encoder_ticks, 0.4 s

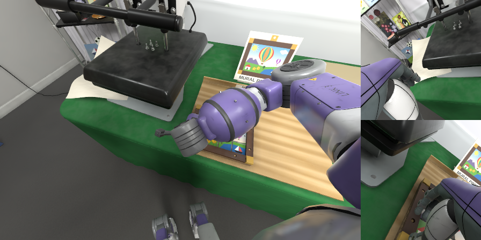R joints 95 36 -107 134 29 -111 135, 377 -127 61, 4 -3 -100, 82 -58 5, 33, tips 15 23 125, 24 70 126, 6 70 125, -10 40 66. L joints 107 66 -28 138 92 -115 62, 357 239 408, 0 0 -100, -100 0 0, 96, tips 15 12 123, 21 -106 124, 4 -106 125, -13 -107 122. Torso joints 420. Base. Head -16 57. Camera 158 -20 520, 53 -15 -84, -28 -96 0
3133,2462,829,3570,2378,787,3581,33,15,23,125,24,70,126,6,70,125,-10,40,66,3269,2798,1734,3617,3090,740,2759,96,15,12,123,21,-106,124,4,-106,125,-13,-107,122,420,0,0,2048,1865,2695

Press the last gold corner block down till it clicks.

3126,2461,823,3560,2367,795,3580,32,15,22,125,24,70,126,6,70,125,-10,40,65,3270,2797,1733,3617,3090,740,2759,96,15,12,123,21,-106,124,4,-106,125,-13,-107,122,420,0,0,2048,1865,2695
